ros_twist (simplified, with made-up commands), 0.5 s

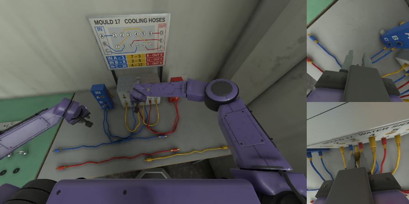R 565 111 983, 39 21 -90, 14 -98 -17, 15. L 421 411 998, 28 27 -92, 73 -69 2, 31. Base. Head 0 52. Camera 125 1 1537, 62 0 -79, 0 -100 0

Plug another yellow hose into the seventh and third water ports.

right_twist: {linear: {x: 0.002, y: 0.001, z: -0.002}, angular: {x: 0.00, y: 0.00, z: 0.00}}
right_gripper: {position: 0.000}
left_twist: {linear: {x: -0.004, y: 0.003, z: -0.001}, angular: {x: 0.00, y: 0.00, z: 0.00}}
left_gripper: {position: 0.031}
cmd_vel: {linear: {x: 0.000, y: 0.000}, angular: {z: 0.000}}
head: {pan: 0.00, tilt: 0.00}
